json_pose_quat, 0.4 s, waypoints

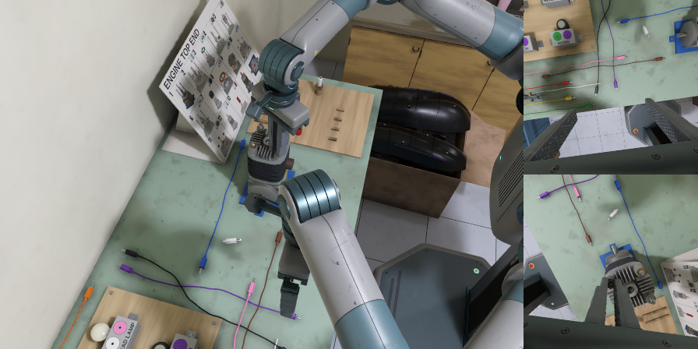R 627 58 1043, 0 0 -100, 86 -51 0, 12. L 505 375 1100, 0 0 -100, 1 -100 0, 128. Base. Camera 466 737 1924, 16 -55 -82, -96 -29 0
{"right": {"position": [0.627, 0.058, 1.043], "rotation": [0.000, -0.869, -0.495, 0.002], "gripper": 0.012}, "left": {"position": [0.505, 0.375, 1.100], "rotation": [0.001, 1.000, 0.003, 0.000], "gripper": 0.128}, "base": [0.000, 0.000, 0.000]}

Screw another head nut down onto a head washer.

{"right": {"rotation": [-0.002, -0.999, 0.051, -0.001], "gripper": 0.000}, "left": {"position": [0.505, 0.376, 1.100]}}
